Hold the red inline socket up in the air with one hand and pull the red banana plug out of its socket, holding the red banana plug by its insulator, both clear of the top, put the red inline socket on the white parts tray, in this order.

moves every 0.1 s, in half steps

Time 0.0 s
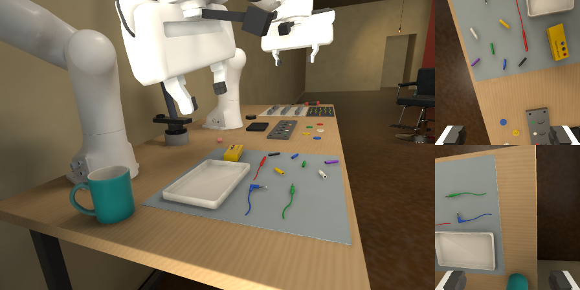C516 R496508336521598506456515412080e372440365 L557495440495599489417502556080e480419531

hold
L500502500
L500508498
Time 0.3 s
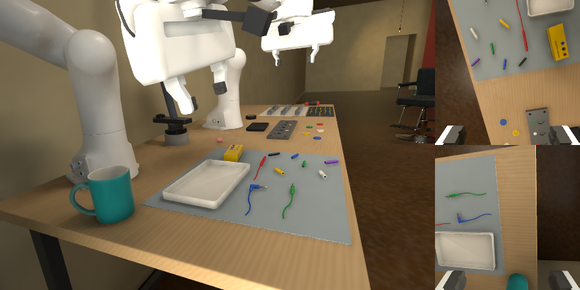C516 R496508336521598506456515412080e372440365 L557495440495599489417502556080e480419531

L500518494498502502500
L500530492498502504500
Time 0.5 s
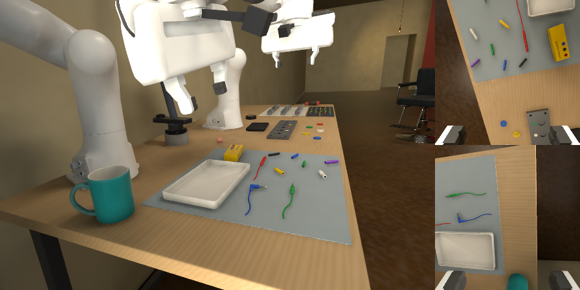C516 R496508336521598506455515412080e372440365 L557497439494599488417502556080e480419530

L501540490496502506500
L499550486494502508500
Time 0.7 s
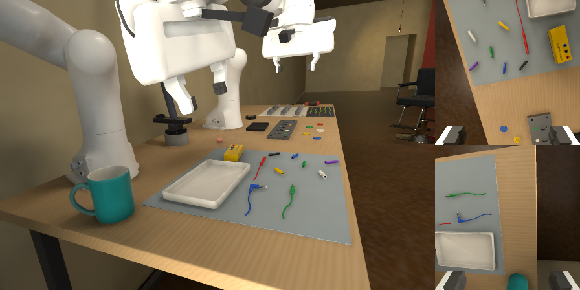C516 R496508336521598506455515412080e372440365 L557502438492599487418501557080e482419529

L499560488494502508500
L497568488492500508500
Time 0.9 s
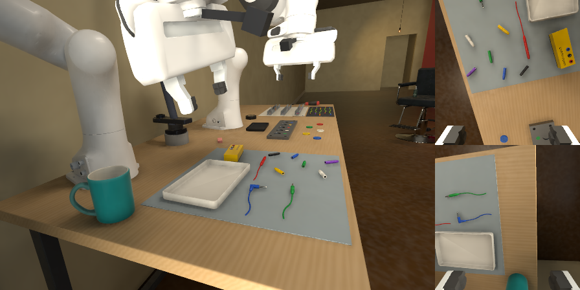C516 R496508336521598506455515412080e372440365 L557508436489598485418499558080e484420526

L495574488490500509500
L493578490489500511500e535504476
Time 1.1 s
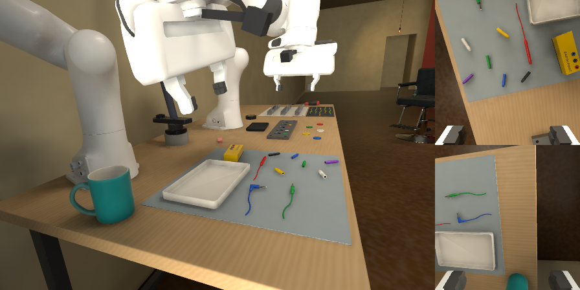C516 R496508336521598506455515412080e372440365 L556516435485597482419498558080e487421523

L491578490487498511500e541502478
L488574491486496509500e541502480
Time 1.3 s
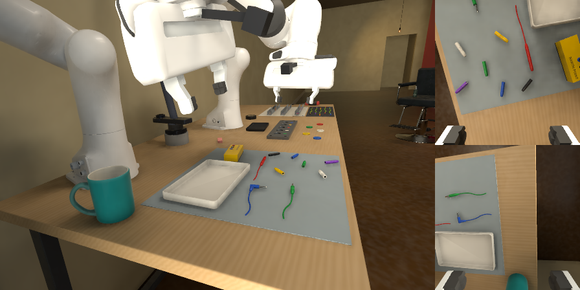C516 R496508336521598506455515412080e372440365 L555525434481596478418497558080e491421520

L482572495486496509500e541502482
L480568499486494509500e543502486
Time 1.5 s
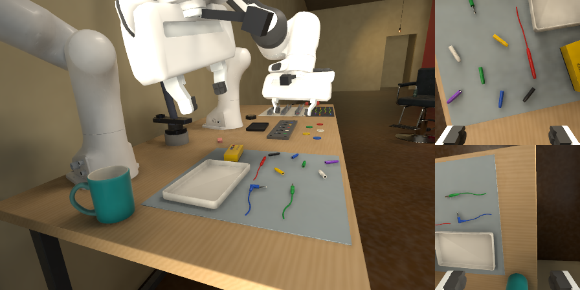C516 R496508336521598506455515412080e372440365 L554533433478594473418497557080e496422518

L478562501488492509500e543502488
L476554501488490507500e542500492
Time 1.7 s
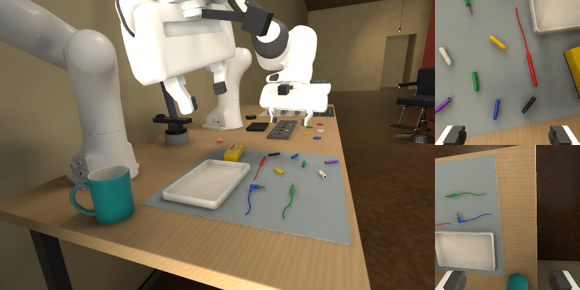C516 R496508336521598506455515412080e372440365 L551540433476591468416497554080e500422517

L474546503488490505500e542498496
L472538505488490505500e540498498
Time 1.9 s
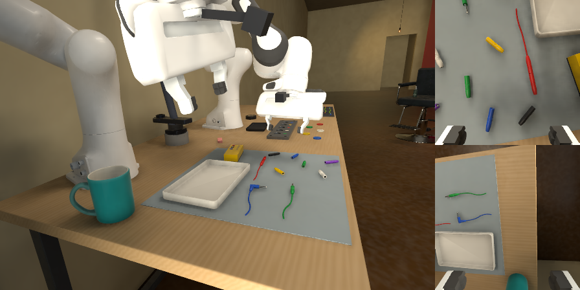C516 R496508336521598506455515412080e372440365 L548546433475589463414498551080e505422516

L474528505490490505500e538496502
L474520507492490504500e536496504
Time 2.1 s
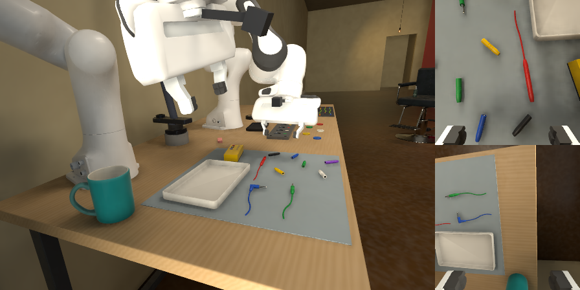C516 R496508336521598506455515412080e372440365 L545549434475587458412498548080e509422516

L474514507494492502500e534494506
L474508507494492502500e530494508
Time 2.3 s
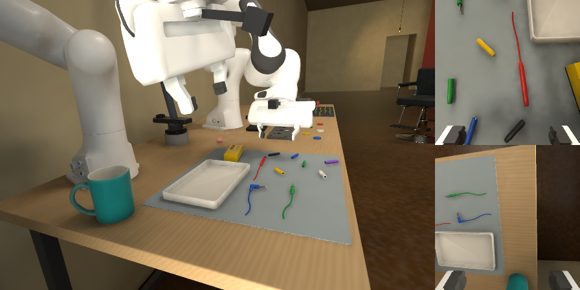C516 R496508336521598506455515412080e372440365 L542551434476586454411499545080e513421517

L478506509496492502500e526494507
L480502509496494502500e522494509
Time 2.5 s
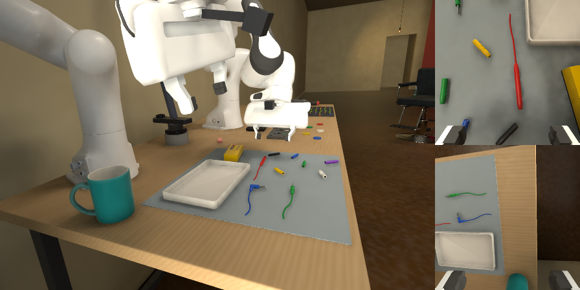C516 R496508336521598506456515412080e372440365 L540551435477585452409500542080e515420518

L482498507498494502500e518494509
L484498507500494502500e516496507
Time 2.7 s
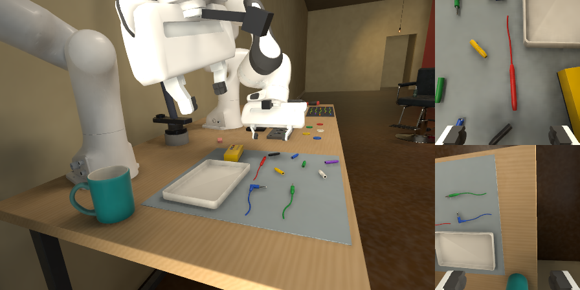C516 R496508336521598506455515412080e372440365 L538551436479584450408500539080e517420519

L488498505500496500500e512496507
L490498503e510498505
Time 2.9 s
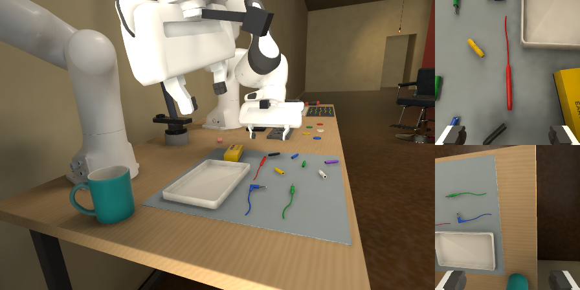C516 R496508336521598506455515412080e372440365 L536551437480584450407500538080e519419519

L492498502e506498504
L498498502
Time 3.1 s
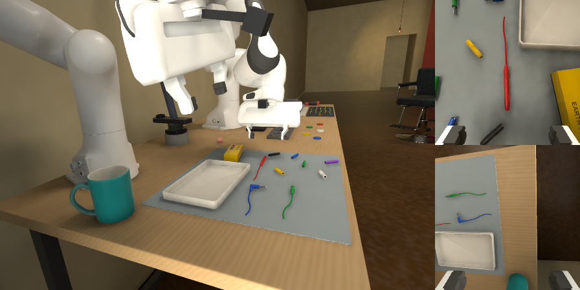C516 R496508336521598506455515412080e372440365 L535551437480584450407500538080e519419520

hold
L500500500
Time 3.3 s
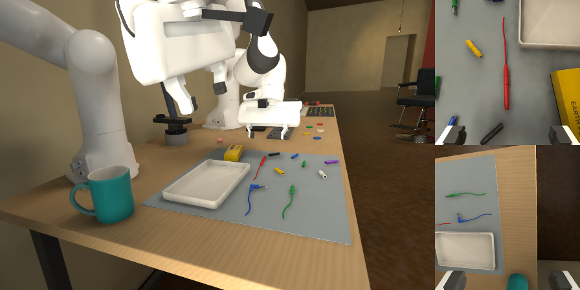C516 R496508336521598506455515412080e372440365 L535550437480584450407500538080e519419520

hold
hold
L497518490500498500460
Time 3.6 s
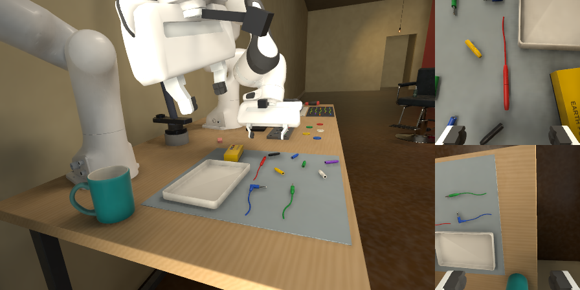C516 R496508336521598506455515412080e372440365 L535550437479584450407500538080e519419520

L493538478500496500460
L489550473500496500460
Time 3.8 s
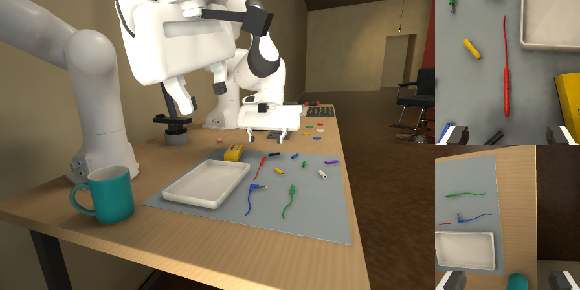C516 R496508336521598506455515412080e372440365 L535554435480584450407500536067e520422516

L489548471498498500460
L489542475500500500470
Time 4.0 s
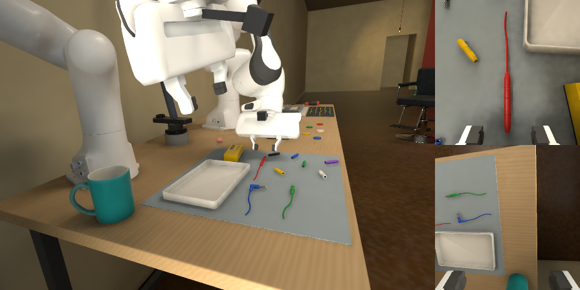C516 R496508336521598506455515412080e372440365 L533560432481584449407500536039e520427511

L493532480
L495520488
